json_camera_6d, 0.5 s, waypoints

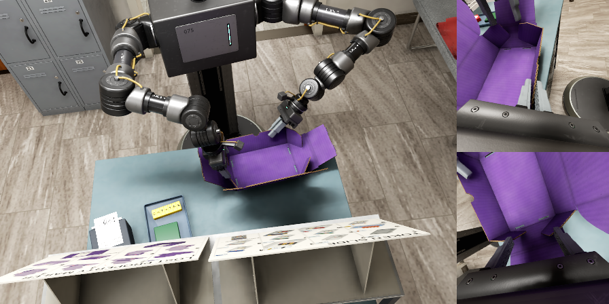R -7 37 1404, 30 43 85, 7 88 -47, 82. L 156 -70 1503, -64 69 34, -16 -55 82, 9. Base. Camera 1279, -8 -55 -83
{"right": {"position": [-0.007, 0.037, 1.404], "rotation": [0.951, -0.203, -0.231, 0.073, 0.878, -0.472], "gripper": 0.082}, "left": {"position": [0.156, -0.070, 1.503], "rotation": [-0.755, -0.466, -0.461, -0.162, -0.549, 0.820], "gripper": 0.009}, "base": [0.000, 0.000, 0.000]}

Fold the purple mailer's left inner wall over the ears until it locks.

{"right": {"position": [-0.007, 0.035, 1.418], "rotation": [0.945, -0.231, -0.234, 0.071, 0.838, -0.541], "gripper": 0.082}, "left": {"position": [0.169, -0.092, 1.490], "rotation": [-0.758, -0.462, -0.460, -0.160, -0.552, 0.818], "gripper": 0.034}, "base": [0.000, 0.000, -0.001]}
